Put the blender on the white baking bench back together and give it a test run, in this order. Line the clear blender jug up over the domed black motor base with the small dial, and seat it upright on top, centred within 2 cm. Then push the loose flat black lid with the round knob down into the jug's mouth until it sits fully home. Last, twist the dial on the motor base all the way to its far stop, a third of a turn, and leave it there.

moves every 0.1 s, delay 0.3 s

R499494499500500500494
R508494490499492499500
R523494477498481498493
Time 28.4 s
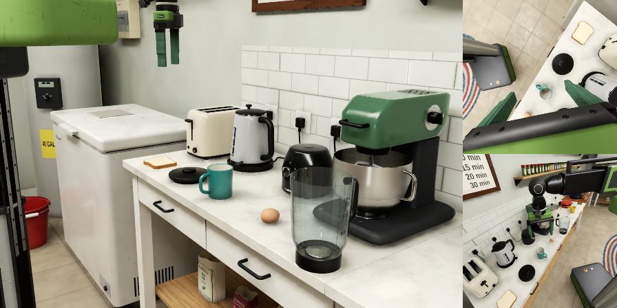C515 R451525598500600500518500598110e445456569

R540494461497467498500
R552493449496457497493
R558493441495451497500
R559493438494448497494
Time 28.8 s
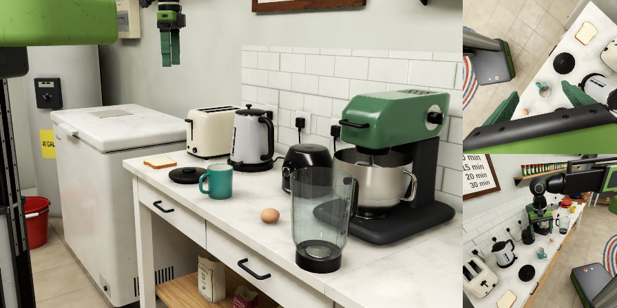C515 R457525593501600499502501600098e449456565

R559493436492447497500
R560493436491446497494
R561492435491446497500
R561492436490446497493
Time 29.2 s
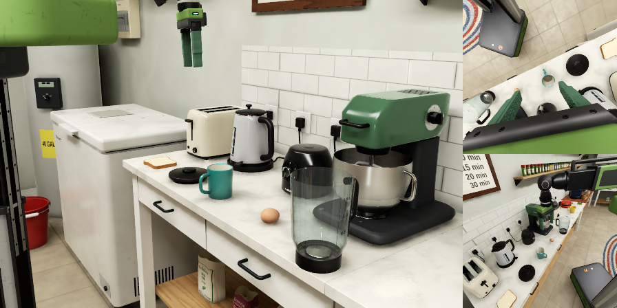C515 R476524575506600495449507586085e461456550

R562491436489447497500
R562491437488447497500
R563490438487447496500
R564489438485446496500
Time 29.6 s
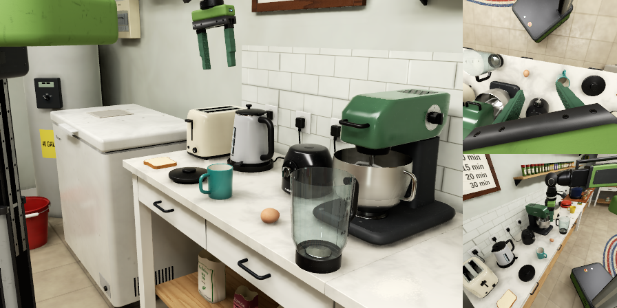C515 R496523555513599491410516542072e473456535

R565488439484446496500
R565488439483446496500
R566487440481446496500
R566486440480446495500
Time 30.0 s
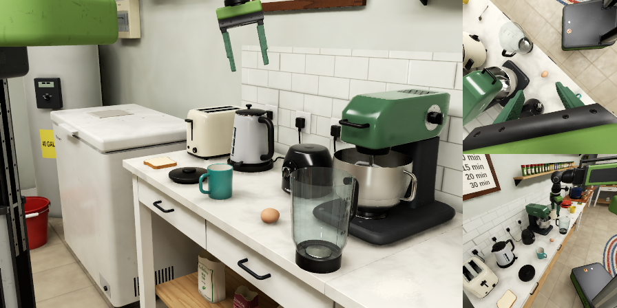C515 R516522535523597487404520482072e484456520

R564484440478448495500
R562484441477449496500
R555484446477455496500
R546485453479461497500
